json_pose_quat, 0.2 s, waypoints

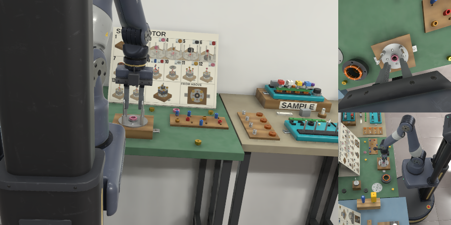R 333 -122 89, 0 0 -100, -4 -100 0, 31. Base. Camera -681 -148 491, 92 -8 -38, -6 -100 7
{"arm": {"position": [0.333, -0.122, 0.089], "rotation": [0.001, -1.000, 0.021, 0.001], "gripper": 0.031}, "base": [0.000, 0.000, 0.000]}

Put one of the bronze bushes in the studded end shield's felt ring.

{"arm": {"position": [0.335, -0.127, 0.134], "rotation": [0.002, -1.000, 0.021, 0.002], "gripper": 0.027}}
